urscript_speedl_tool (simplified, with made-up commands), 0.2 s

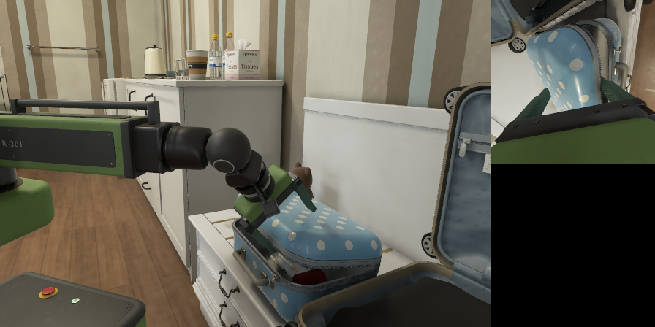R 95 304 662, 48 74 48, -70 65 -29, 110. Camera 484, 0 25 97, 100 0 0

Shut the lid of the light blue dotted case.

speedl(in_tool([-0.025, 0.076, -0.015, -0.22, -0.07, -0.08]), a=5)
rq_move(0)
